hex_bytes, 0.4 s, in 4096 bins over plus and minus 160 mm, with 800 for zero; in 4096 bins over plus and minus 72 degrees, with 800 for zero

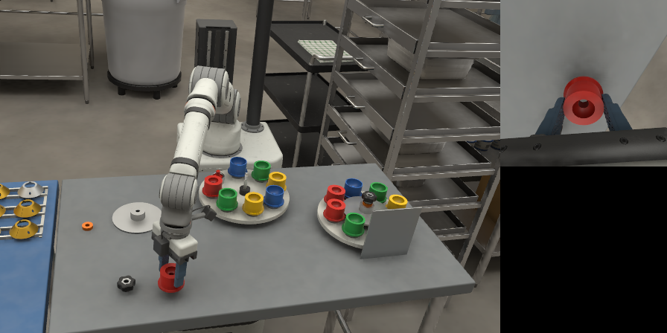R -101 855 899, -5 100 -5, 66 -1 -75, 51. Base. Camera 912, 5 52 85, 100 -10 0

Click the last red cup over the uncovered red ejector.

B8652F63980880281A9E0800800800
